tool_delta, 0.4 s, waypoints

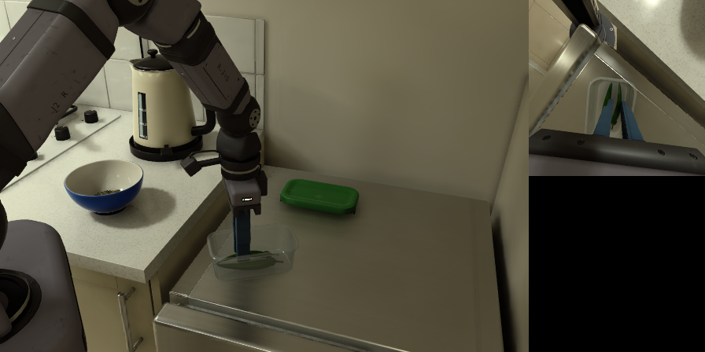R -40 567 746, 0 100 1, -21 -1 98, 18. Camera 598, 0 48 88, 100 0 0

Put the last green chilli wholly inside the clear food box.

R500499487500500500501
